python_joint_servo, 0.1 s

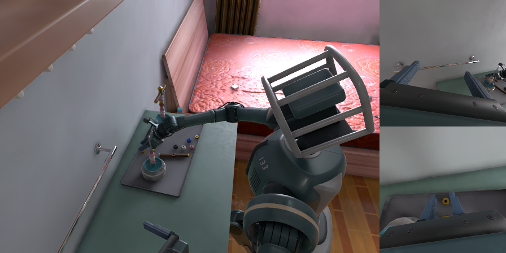R joints 57 30 -63 76 -140 51 31, 674 -156 834, 68 19 -71, 26 -97 -1, 31. L joints -1 42 59 142 -105 77 -5, 367 394 1157, 98 -16 -14, -19 -97 -16, 110. Torso joints 352. Base. Camera 151 594 1769, 26 -69 -68, -94 -34 0
right.servo_j([0.994, 0.525, -1.092, 1.327, -2.450, 0.889, 0.545])
right.gripper.move(0.031)
left.servo_j([-0.023, 0.727, 1.035, 2.478, -1.824, 1.350, -0.087])
left.gripper.move(0.110)
torso.move(0.352)
base.move(0.000, 0.000, 0.000)

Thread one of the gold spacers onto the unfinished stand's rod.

right.servo_j([0.972, 0.521, -1.096, 1.299, -2.459, 0.852, 0.537])
